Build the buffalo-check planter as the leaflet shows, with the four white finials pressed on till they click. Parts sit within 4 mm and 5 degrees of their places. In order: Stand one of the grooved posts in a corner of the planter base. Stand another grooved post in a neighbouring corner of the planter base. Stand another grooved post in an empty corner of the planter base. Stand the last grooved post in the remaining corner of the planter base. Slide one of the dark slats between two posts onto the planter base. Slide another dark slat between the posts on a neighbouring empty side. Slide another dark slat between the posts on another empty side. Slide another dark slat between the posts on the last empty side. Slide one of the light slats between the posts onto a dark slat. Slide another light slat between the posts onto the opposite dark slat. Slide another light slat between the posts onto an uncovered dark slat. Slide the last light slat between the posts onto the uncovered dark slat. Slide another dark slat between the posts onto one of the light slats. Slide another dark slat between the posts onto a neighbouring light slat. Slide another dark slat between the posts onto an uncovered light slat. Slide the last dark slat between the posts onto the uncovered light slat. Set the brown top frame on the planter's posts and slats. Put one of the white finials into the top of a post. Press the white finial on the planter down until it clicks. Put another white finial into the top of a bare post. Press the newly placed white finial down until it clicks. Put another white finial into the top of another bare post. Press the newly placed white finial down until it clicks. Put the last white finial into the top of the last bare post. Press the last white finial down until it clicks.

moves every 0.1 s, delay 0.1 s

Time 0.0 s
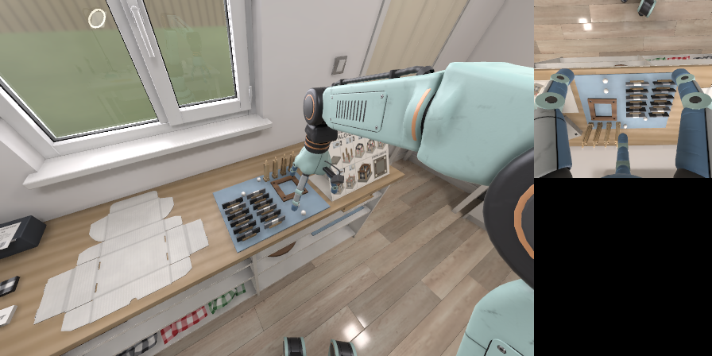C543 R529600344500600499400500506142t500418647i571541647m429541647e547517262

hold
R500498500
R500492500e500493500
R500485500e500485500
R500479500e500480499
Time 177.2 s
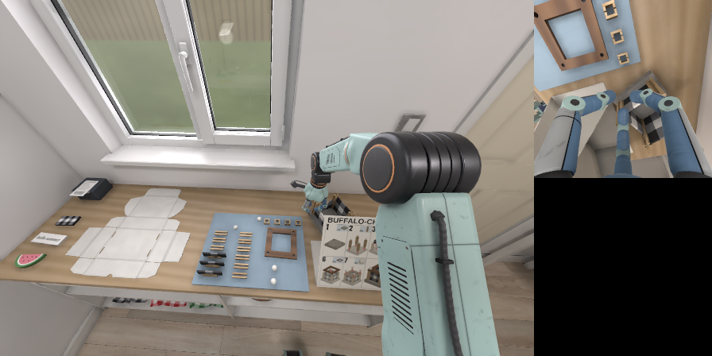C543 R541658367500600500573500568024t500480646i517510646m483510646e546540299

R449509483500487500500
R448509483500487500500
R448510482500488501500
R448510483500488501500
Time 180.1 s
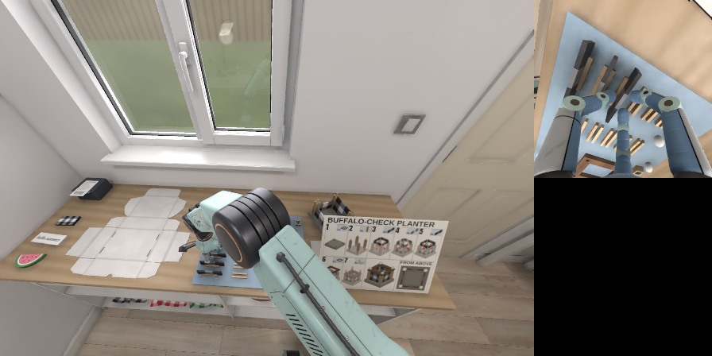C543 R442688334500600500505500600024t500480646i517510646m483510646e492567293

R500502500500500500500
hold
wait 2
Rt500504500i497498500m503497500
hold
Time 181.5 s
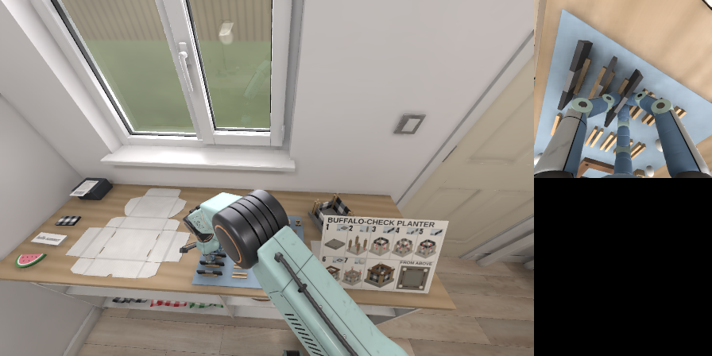C543 R442689334500600500506500600009t500486647i509506647m489507647e492568293

Rt500501500i499499500m501499500
Rt500516492i483489487m519489488
Rt500529481i468481468m534480470
Rt500537471i462476453m539477456
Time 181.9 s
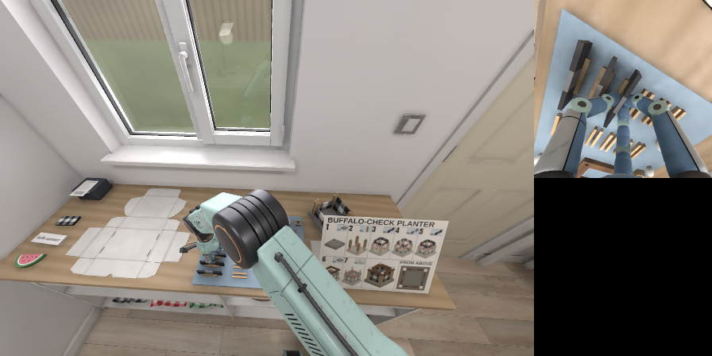C543 R442689334500600500506500600001t500488646i505504645m494504645e492568293

Rt500535472i463477455
Ri464477456
hold
hold
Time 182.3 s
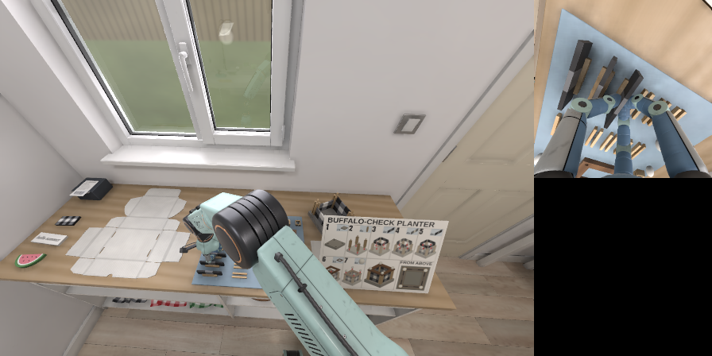C543 R442689334500600500506500600000t500489645i504505644m495505644e492568293

R500489500
R502477501500501500500
R508470506500505500500
R514469511500510500500
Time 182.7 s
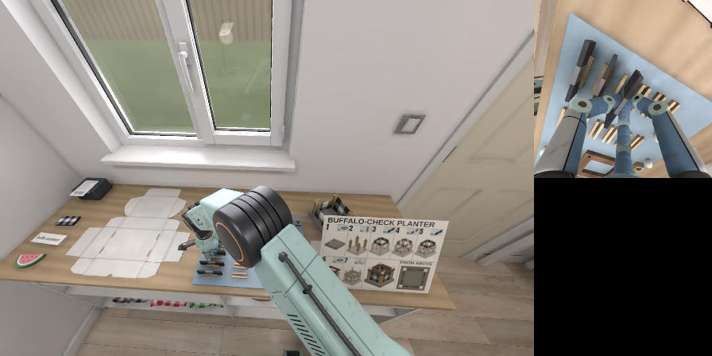C543 R444681335500600500509500600000t500489645i504505644m495505644e495562292

R519472513500514500500
R521476515500517500500
R524480516499519500500
R525482516499519500500
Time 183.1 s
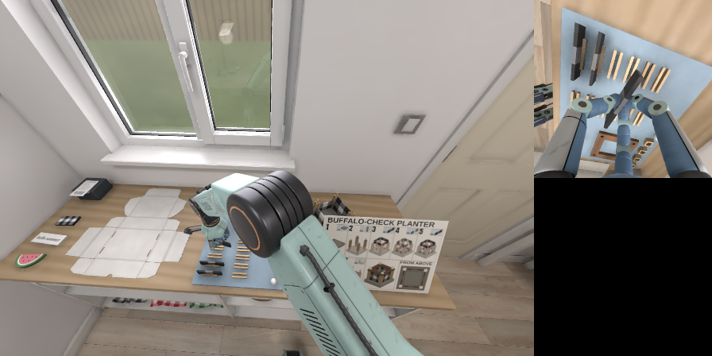C543 R453671341500600500532500595000t500489645i504505644m495505644e502554293

R526484516500518500500
R528486516500518500500
R529487515500519500500
R530488515500519499500
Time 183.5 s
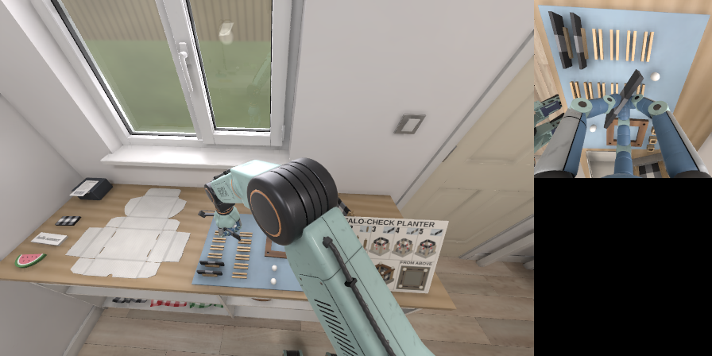C543 R464664348499600500557500582000t500489645i504505644m495505644e510549294

R530489514500518499500
R530490514500518500500
R531490513500518500500
R531491513500518500500
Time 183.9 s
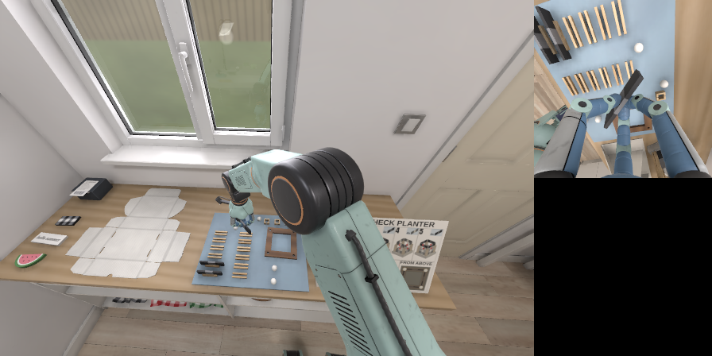C543 R478660354499600500577500563000t500489645i504505644m495505644e517545295

R532492513500519500500
R532493512500519500500
R532493511500518500500
R532493510500518499500
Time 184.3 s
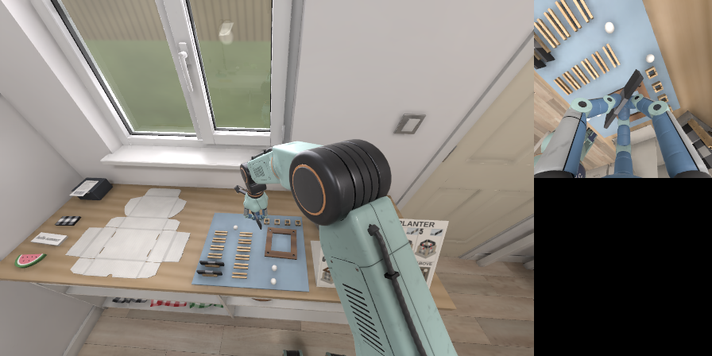C543 R492656359499600500592501539000t500489645i504505644m495505644e525543296

R533494509500518499500
R533494509500518500500
R534494509500519500500
R534495508500519500500
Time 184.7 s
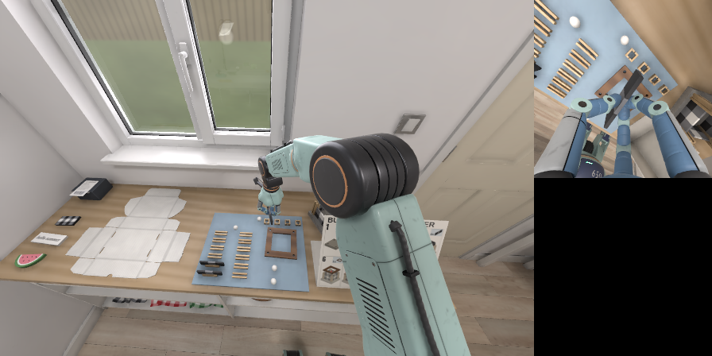C543 R506654363499600500599501512000t500489645i504505644m495505644e532540297

R533496507500518500500
R533496506500518500500
R534496506500518500500
R534497505500518500500
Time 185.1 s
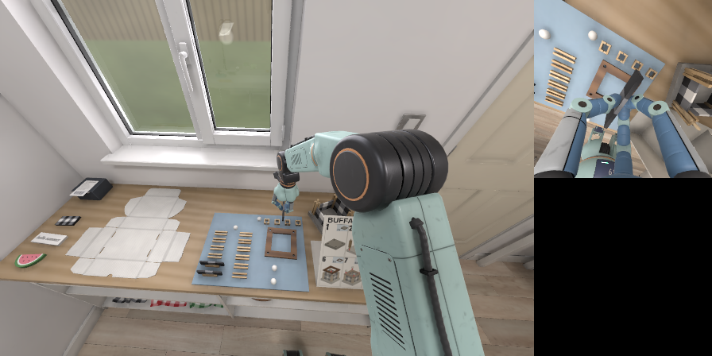C543 R521652366499600500599501484000t500489645i504505644m495505644e539539297

R534497504500518500500
R534497504500519499500
R535497504500519499500
R535498503500518500500
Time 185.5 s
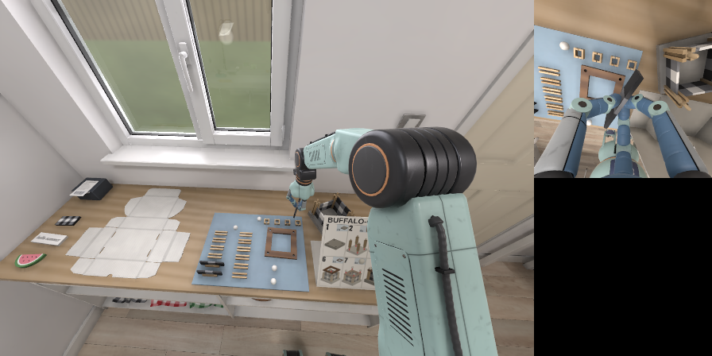C543 R536651368500600501591501458000t500489645i504505644m495505644e545538297

R535499501500518500500
R535499501500519500500
R535499500500519500500
R535500500499518500500
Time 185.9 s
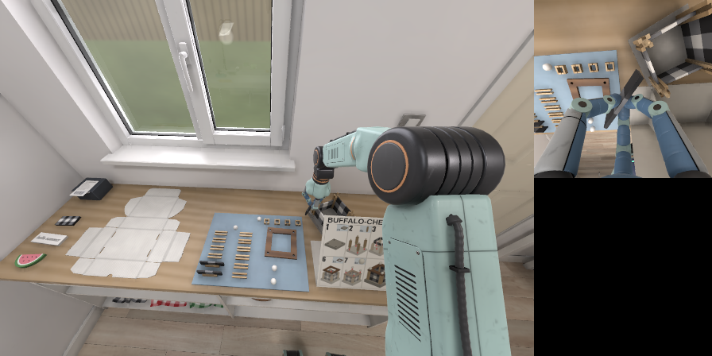C543 R551650368499600501575501434000t500489645i504505644m495505644e552537296

R535501499499518500500
R534502498500518500500
R535502497500519500500
R535503496500518500500
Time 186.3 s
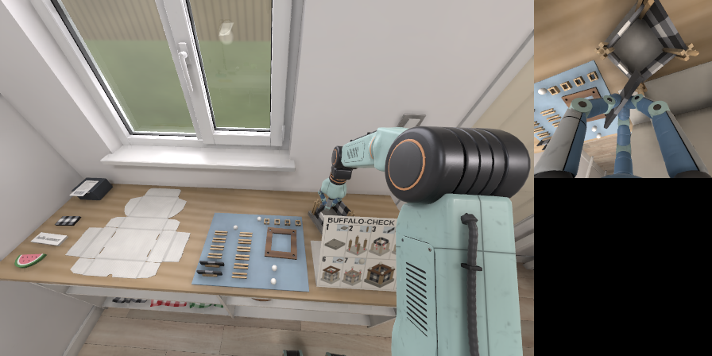C543 R566651367499600500554501416000t500489645i504505644m495505644e559538296

R535505495500516499500
R534506495500514499500
R528509495500508500500
R521512496
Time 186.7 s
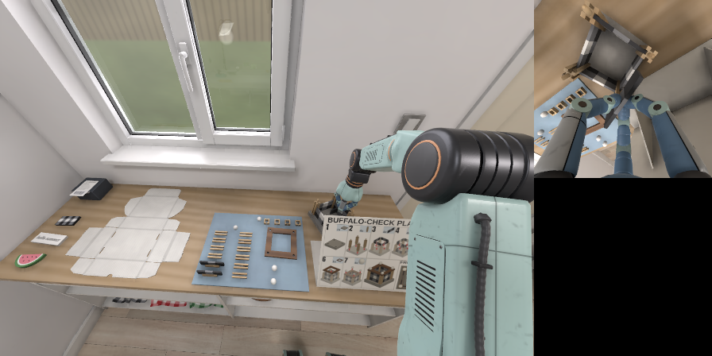C543 R580654365499600500537501407000t500489645i504505644m495505644e565539297

R512509497
hold
hold
hold
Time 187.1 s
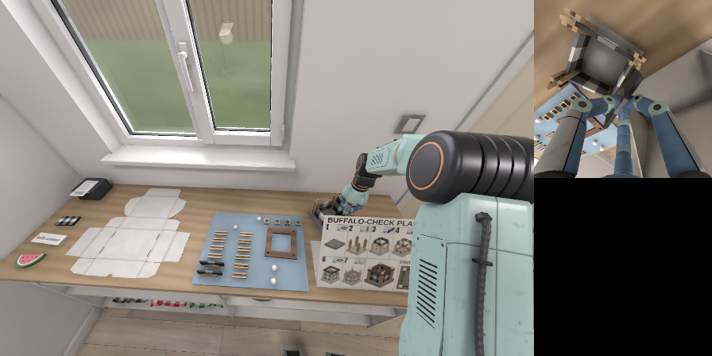C543 R583656364499600500537501407000t500489645i504505644m495505644e567540297

hold
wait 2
R500507501499500499500
R500513501498500499500
R499515501498500499500
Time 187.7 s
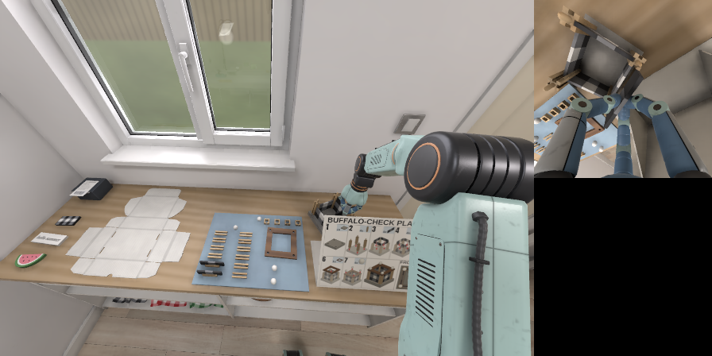C543 R583659365500600499537499407000t500489645i504505644m495505644e567542299

R499513500
R500510500
R500510500
R500511501
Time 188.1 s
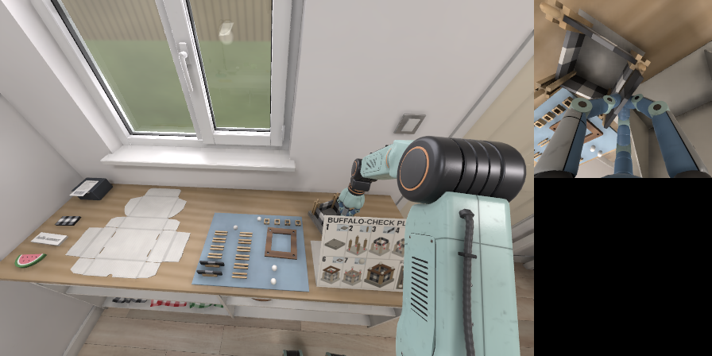C543 R583664365500600498537498407000t500489645i504505644m495505644e567545301

R500512500
R500512500
R500512500
R500510500
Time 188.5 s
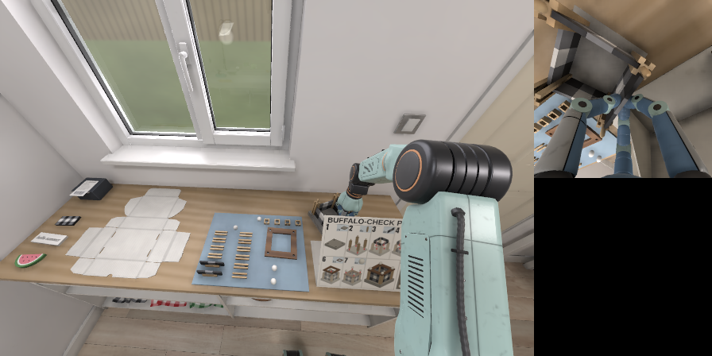C543 R583669365500600498537498407000t500489645i504505644m495505644e567548303

R500507500
hold
R500501500
hold
hold
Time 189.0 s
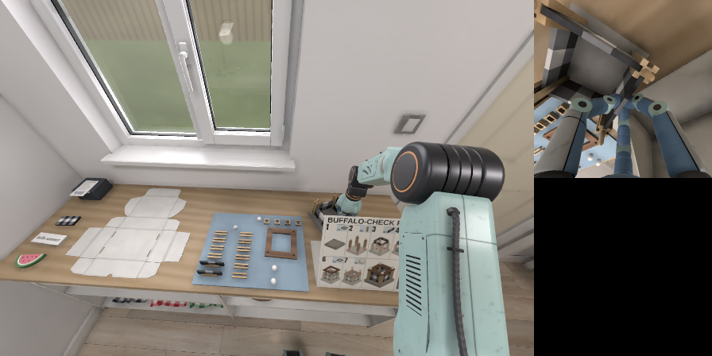C543 R583671365500600498537498407000t500489645i504505644m495505644e568548304

Rt500519489i478486482m522486483
Rt500499500i499500500m501500500
Rt500498500i502501500m498501500
Rt500496500i503502500m497502500
Rt500494500i508504500m493503500
